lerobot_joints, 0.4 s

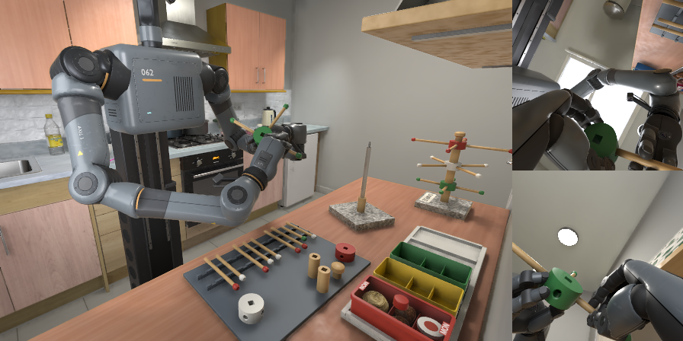R joints 21 14 -41 77 -25 61 80, 465 117 326, -20 98 -8, 26 13 96, 2, tips 16 37 123, 24 57 125, 6 56 124, -14 43 56. L joints -11 30 -2 109 -57 84 -20, 404 122 339, 51 -80 30, 75 59 29, 46, tips 16 -15 123, 26 -77 125, 6 -77 125, -14 -43 56. Torso joints 832. Base. Camera 872 -457 474, -62 72 -30, 76 65 0
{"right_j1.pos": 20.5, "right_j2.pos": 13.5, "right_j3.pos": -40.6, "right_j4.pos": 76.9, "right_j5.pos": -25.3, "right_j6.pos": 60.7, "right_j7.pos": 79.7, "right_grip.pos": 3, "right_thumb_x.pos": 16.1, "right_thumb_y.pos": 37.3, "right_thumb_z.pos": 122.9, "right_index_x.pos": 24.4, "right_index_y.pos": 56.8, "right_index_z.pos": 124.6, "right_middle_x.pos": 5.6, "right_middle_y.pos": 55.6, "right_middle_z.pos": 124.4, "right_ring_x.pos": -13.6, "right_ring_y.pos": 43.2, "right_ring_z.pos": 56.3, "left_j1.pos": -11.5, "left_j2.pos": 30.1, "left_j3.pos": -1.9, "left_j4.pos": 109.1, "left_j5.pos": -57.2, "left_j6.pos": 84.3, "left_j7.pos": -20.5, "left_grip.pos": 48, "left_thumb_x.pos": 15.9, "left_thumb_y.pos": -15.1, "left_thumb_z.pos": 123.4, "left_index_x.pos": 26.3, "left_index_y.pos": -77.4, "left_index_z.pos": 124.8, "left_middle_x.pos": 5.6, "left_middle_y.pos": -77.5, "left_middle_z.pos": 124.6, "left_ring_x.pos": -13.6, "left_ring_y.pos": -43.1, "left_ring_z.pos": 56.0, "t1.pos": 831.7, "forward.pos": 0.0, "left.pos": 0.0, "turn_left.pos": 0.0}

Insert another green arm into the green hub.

{"right_j1.pos": 20.5, "right_j2.pos": 13.5, "right_j3.pos": -40.6, "right_j4.pos": 76.8, "right_j5.pos": -25.3, "right_j6.pos": 60.3, "right_j7.pos": 79.8, "right_grip.pos": 0, "right_thumb_x.pos": 22.6, "right_thumb_y.pos": 73.8, "right_thumb_z.pos": 102.8, "right_index_x.pos": 22.4, "right_index_y.pos": 35.3, "right_index_z.pos": 114.1, "right_middle_x.pos": 5.6, "right_middle_y.pos": 37.5, "right_middle_z.pos": 114.4, "right_ring_x.pos": -13.5, "right_ring_y.pos": 43.3, "right_ring_z.pos": 56.3, "left_j1.pos": -11.3, "left_j2.pos": 30.1, "left_j3.pos": -1.9, "left_j4.pos": 108.9, "left_j5.pos": -57.2, "left_j6.pos": 84.1, "left_j7.pos": -20.4, "left_grip.pos": 32, "left_thumb_x.pos": 22.4, "left_thumb_y.pos": -55.7, "left_thumb_z.pos": 110.6, "left_index_x.pos": 25.3, "left_index_y.pos": -54.7, "left_index_z.pos": 119.8, "left_middle_x.pos": 4.6, "left_middle_y.pos": -55.0, "left_middle_z.pos": 117.2, "left_ring_x.pos": -13.5, "left_ring_y.pos": -43.2, "left_ring_z.pos": 55.9, "t1.pos": 831.8, "forward.pos": 0.0, "left.pos": 0.0, "turn_left.pos": 0.0}
